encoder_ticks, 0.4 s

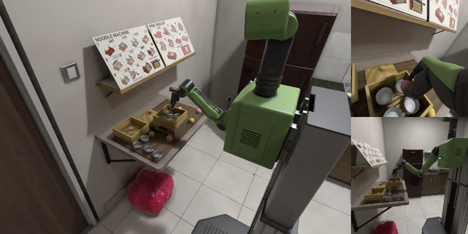R joints 24 21 104 -91 55, 597 -318 178, 27 15 -95, 63 -78 5, 12, tips 15 28 124, 15 67 125, 7 44 67, -10 41 60. Torso joints 735. Base. Camera -4 578 828, 44 -69 -57, -84 -54 -1
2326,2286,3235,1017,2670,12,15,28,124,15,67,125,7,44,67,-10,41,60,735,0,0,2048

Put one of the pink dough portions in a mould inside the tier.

2364,2202,3135,1082,2541,0,16,33,123,16,61,124,7,44,67,-10,41,60,735,0,0,2048
